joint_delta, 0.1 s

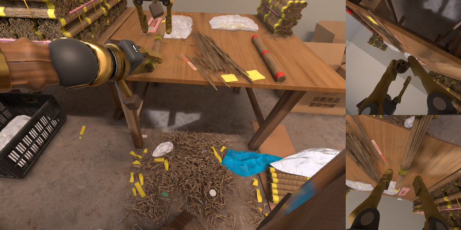R joints 119 -9 -19 89 14 -12 34, 572 -353 132, 31 -30 -90, 70 71 0, 50. L joints 67 -9 74 59 13 4 -66, 489 -272 83, 31 -86 -40, 49 50 -71, 23. Torso joints 142. Head -40 44. Camera 147 -53 297, 54 -46 -70, -64 -77 1

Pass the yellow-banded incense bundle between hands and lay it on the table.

R481507498482500502500500 L498500502500498500498477
